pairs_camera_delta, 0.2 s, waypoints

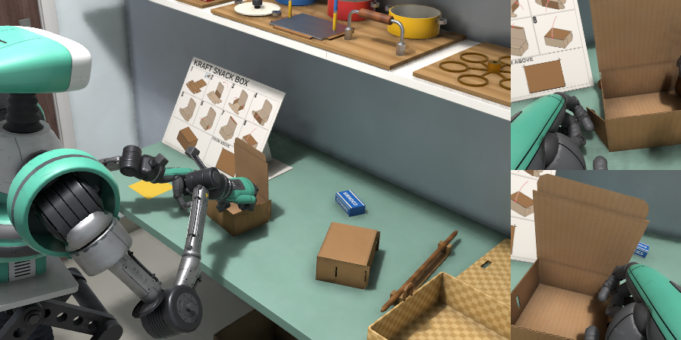R -49 90 1717, -8 58 81, 88 -34 33, 20, tips 17 23 106, 17 72 108, 6 44 75, -10 40 66, -21 39 59. L -152 89 1807, 47 85 22, -63 50 -59, 20, tips 17 -22 106, 17 -71 108, 6 -43 74, -10 -40 66, -22 -39 59. Base. Camera 984, 0 -87 -49

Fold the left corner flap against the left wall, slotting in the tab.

R: position x=+1 y=+9 z=+5 rotation rx=-0.1 ry=+0.3 rz=-0.3 grip=+3 thumb thumb_x=-4 thumb_y=-3 thumb_z=+2 index index_x=+0 index_y=+0 index_z=+0 middle middle_x=+0 middle_y=+0 middle_z=+0 ring ring_x=+0 ring_y=+0 ring_z=-1 little little_x=+0 little_y=+0 little_z=+0 | L: position x=+12 y=+2 z=-3 grip=+1 thumb thumb_x=+0 thumb_y=+0 thumb_z=+0 index index_x=+0 index_y=-1 index_z=+0 middle middle_x=+0 middle_y=+0 middle_z=-1 ring ring_x=+0 ring_y=+0 ring_z=+0 little little_x=+0 little_y=+0 little_z=+0
